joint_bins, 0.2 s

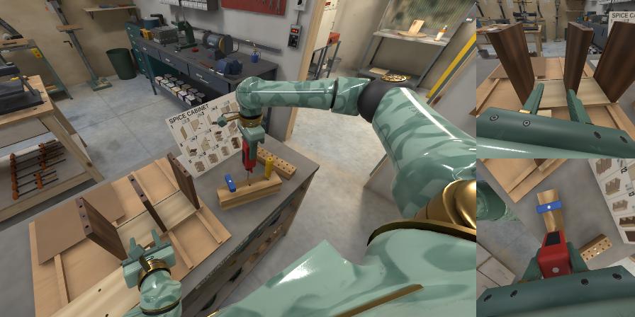R joints 87 52 -94 94 117 -100 -7, 473 -307 1125, -1 -2 -100, 99 -17 -1, 42. L joints 23 24 -78 108 -13 -102 108, 411 90 1015, 93 12 -34, 4 -98 -22, 45. Torso joints 514. Base. Head -30 45. Camera 93 -41 1554, 61 -35 -71, -50 -87 0

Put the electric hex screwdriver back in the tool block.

128 128 128 128 128 128 127 3 134 159 130 166 174 125 84 104 128 128 128 128 128 128
